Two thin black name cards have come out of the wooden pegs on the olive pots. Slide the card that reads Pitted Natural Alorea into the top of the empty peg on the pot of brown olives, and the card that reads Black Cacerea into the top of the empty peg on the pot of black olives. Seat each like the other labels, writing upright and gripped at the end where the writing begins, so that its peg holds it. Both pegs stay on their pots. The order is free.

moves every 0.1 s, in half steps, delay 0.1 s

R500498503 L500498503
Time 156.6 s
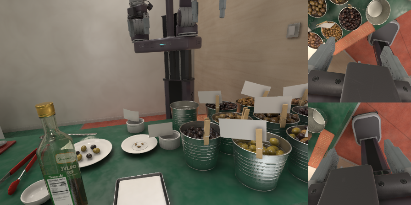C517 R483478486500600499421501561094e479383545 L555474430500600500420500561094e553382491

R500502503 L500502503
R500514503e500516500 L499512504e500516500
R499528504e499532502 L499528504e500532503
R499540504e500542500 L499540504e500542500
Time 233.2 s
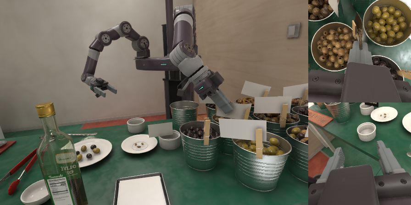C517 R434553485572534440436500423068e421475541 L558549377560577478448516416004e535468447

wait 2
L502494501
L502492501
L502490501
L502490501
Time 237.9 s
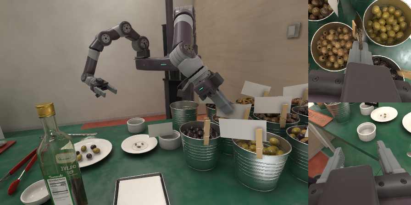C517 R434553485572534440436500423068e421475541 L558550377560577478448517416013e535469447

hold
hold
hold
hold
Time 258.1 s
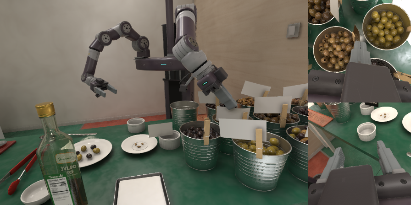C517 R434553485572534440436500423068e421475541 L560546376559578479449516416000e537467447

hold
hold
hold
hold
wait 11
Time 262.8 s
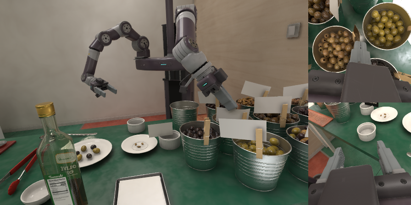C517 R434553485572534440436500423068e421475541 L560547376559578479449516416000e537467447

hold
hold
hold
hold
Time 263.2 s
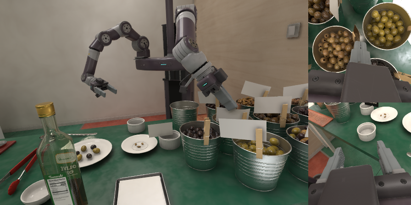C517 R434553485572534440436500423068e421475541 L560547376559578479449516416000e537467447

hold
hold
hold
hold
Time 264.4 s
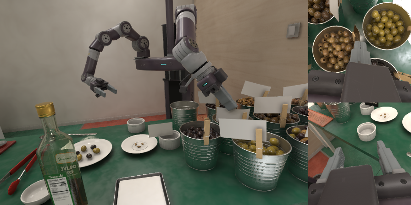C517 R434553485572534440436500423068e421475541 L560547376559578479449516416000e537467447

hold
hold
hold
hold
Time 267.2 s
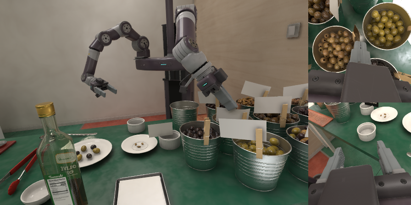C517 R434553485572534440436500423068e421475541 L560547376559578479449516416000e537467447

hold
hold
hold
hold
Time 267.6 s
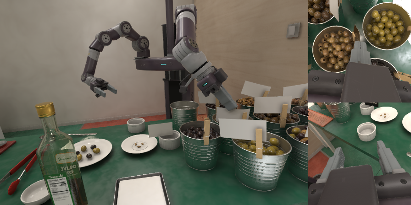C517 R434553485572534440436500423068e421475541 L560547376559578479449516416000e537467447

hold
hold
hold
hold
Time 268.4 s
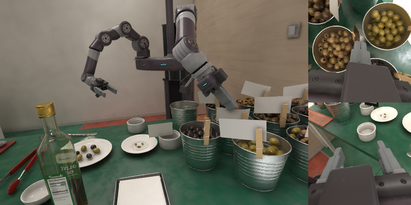C517 R434553485572534440436500423068e421475541 L560547376559578479449516416000e537467447

hold
hold
hold
hold
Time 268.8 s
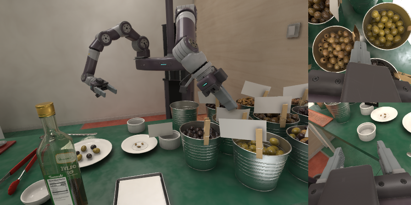C517 R434553485572534440436500423068e421475541 L560547376559578479449516416000e537467447

hold
hold
hold
hold
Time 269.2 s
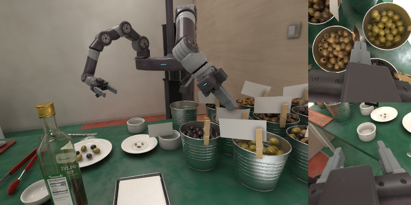C517 R434553485572534440436500423068e421475541 L560547376559578479449516416000e537467447

hold
hold
hold
hold
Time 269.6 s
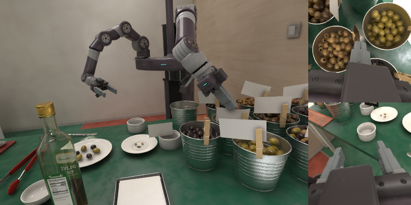C517 R434553485572534440436500423068e421475541 L560547376559578479449516416000e537467447

hold
hold
hold
hold
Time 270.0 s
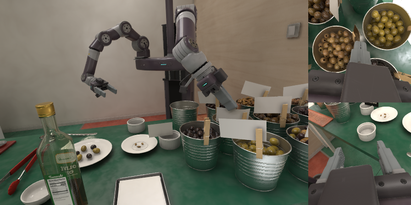C517 R434553485572534440436500423068e421475541 L560547376559578479449516416000e537467447

hold
hold
hold
hold
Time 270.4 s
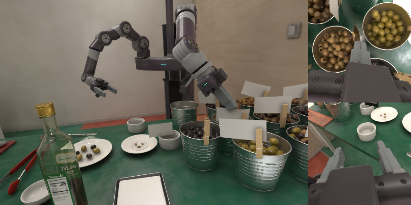C517 R434553485572534440436500423068e421475541 L560547376559578479449516416000e537467447

hold
hold
hold
hold
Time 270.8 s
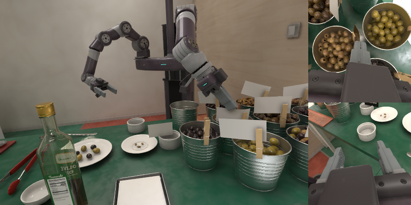C517 R434553485572534440436500423068e421475541 L560547376559578479449516416000e537467447

hold
hold
hold
hold
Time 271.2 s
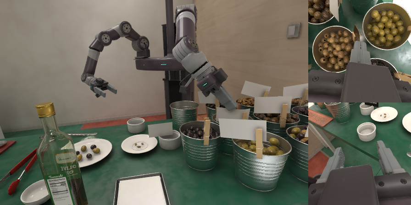C517 R434553485572534440436500423068e421475541 L560547376559578479449516416000e537467447

hold
hold
hold
hold
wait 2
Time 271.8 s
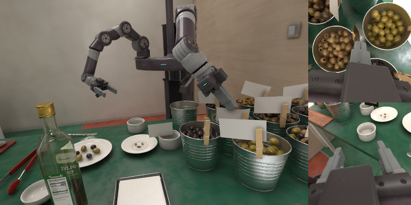C517 R434553485572534440436500423068e421475541 L560547376559578479449516416000e537467447

hold
hold
hold
hold
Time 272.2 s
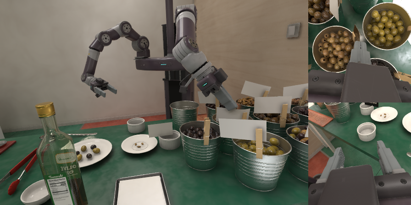C517 R434553485572534440436500423068e421475541 L560547376559578479449516416000e537467447

hold
hold
hold
hold
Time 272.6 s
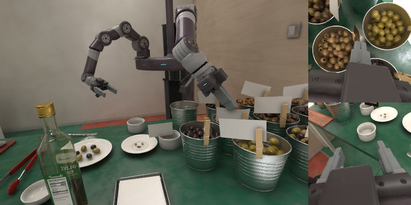C517 R434553485572534440436500423068e421475541 L560547376559578479449516416000e537467447

hold
hold
hold
hold
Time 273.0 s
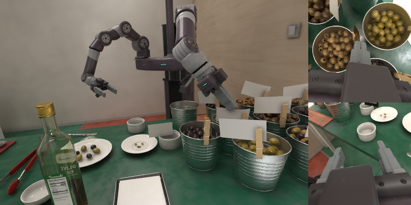C517 R434553485572534440436500423068e421475541 L560547376559578479449516416000e537467447

hold
hold
hold
hold
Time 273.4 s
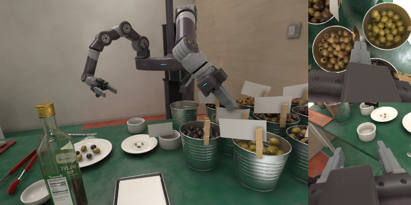C517 R434553485572534440436500423068e421475541 L560547376559578479449516416000e537467447

hold
hold
hold
hold
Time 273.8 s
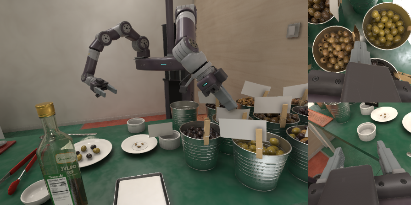C517 R434553485572534440436500423068e421475541 L560547376559578479449516416000e537467447

L497496503
hold
L496496502498498499500
L496496502
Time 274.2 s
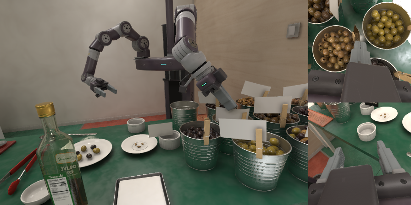C517 R434553485572534440436500423068e421475541 L560546376559578479449516416000e537467447

L497496503
L497494503500498500500
L497494503
L499494502
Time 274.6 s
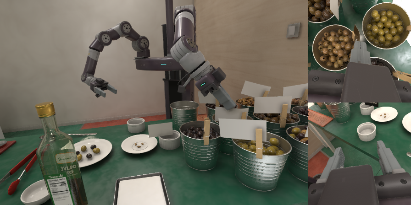C517 R434553485572534440436500423068e421475541 L559546376559578480450516415000e536468447

L499494502
hold
hold
hold
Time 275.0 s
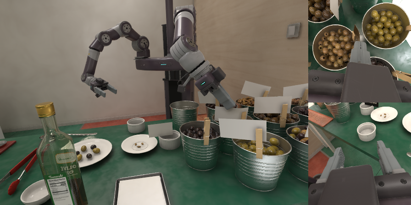C517 R434553485572534440436500423068e421475541 L559546375559578480450516415000e536468447

hold
hold
hold
hold
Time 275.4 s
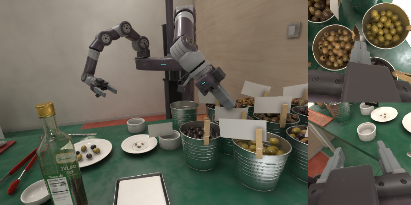C517 R434553485572534440436500423068e421475541 L559546375559578480450516415000e536468447

hold
hold
hold
hold
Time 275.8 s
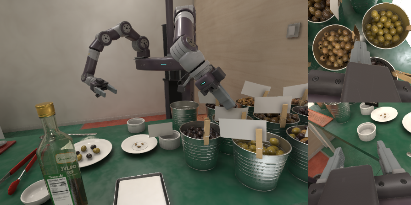C517 R434553485572534440436500423068e421475541 L559546375559578480450516415000e536468447

hold
hold
hold
hold
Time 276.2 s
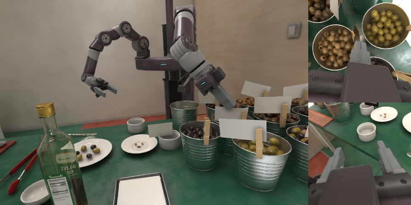C517 R434553485572534440436500423068e421475541 L559546375559578480450516415000e536468447

hold
hold
hold
hold
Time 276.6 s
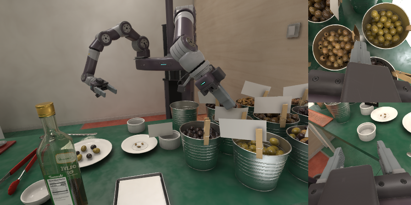C517 R434553485572534440436500423068e421475541 L559546375559578480450516415000e536468447

hold
hold
hold
hold
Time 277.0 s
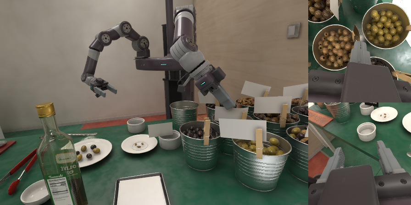C517 R434553485572534440436500423068e421475541 L559546375559578480450516415000e536468447

hold
hold
hold
hold
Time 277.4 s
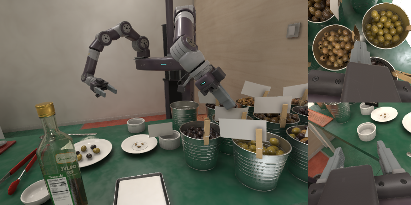C517 R434553485572534440436500423068e421475541 L559546375559578480450516415000e536468447

hold
hold
hold
hold
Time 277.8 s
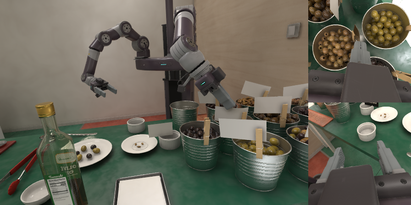C517 R434553485572534440436500423068e421475541 L559546375559578480450516415000e536468447

hold
hold
hold
hold
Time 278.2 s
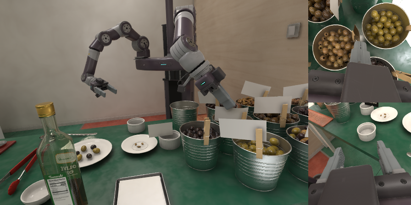C517 R434553485572534440436500423068e421475541 L559546375559578480450516415000e536468447

hold
hold
hold
hold
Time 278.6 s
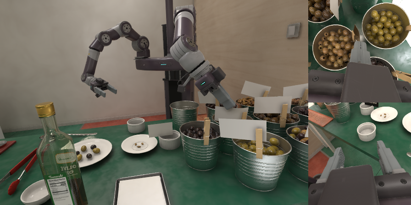C517 R434553485572534440436500423068e421475541 L559546375559578480450516415000e536468447

hold
hold
hold
hold
hold
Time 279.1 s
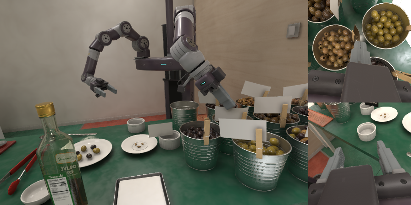C517 R434553485572534440436500423068e421475541 L559546375559578480450516415000e536468447

hold
hold
hold
hold
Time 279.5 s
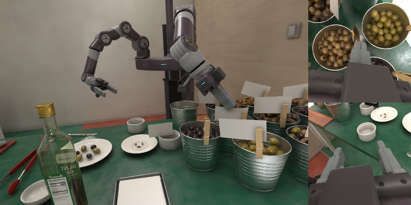C517 R434553485572534440436500423068e421475541 L559546375559578480450516415000e536468447

hold
hold
hold
hold
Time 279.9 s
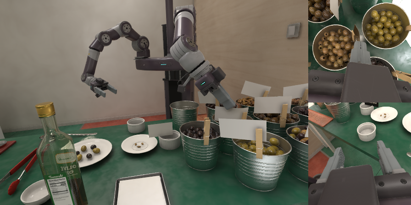C517 R434553485572534440436500423068e421475541 L559546375559578480450516415000e536468447

hold
hold
hold
hold
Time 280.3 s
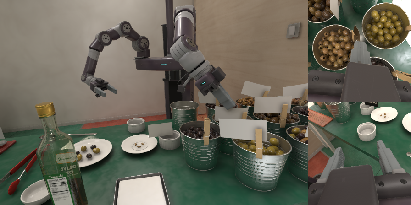C517 R434553485572534440436500423068e421475541 L559546375559578480450516415000e536468447

hold
hold
hold
hold
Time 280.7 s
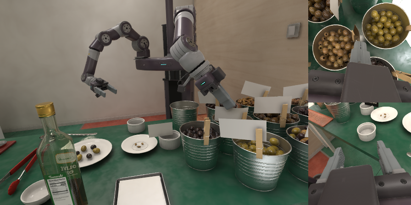C517 R434553485572534440436500423068e421475541 L559546375559578480450516415000e536468447

hold
hold
hold
hold
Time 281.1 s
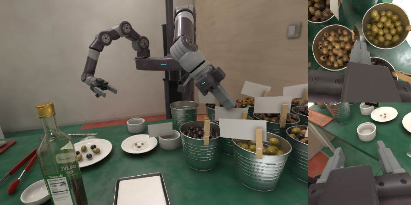C517 R434553485572534440436500423068e421475541 L559546375559578480450516415000e536468447

hold
hold
hold
hold
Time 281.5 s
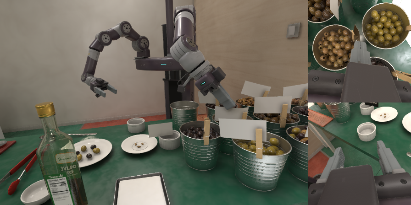C517 R434553485572534440436500423068e421475541 L559546375559578480450516415000e536468447

hold
hold
hold
hold
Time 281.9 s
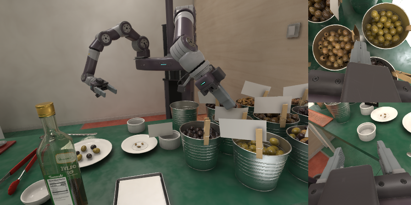C517 R434553485572534440436500423068e421475541 L559546375559578480450516415000e536468447

hold
hold
hold
hold
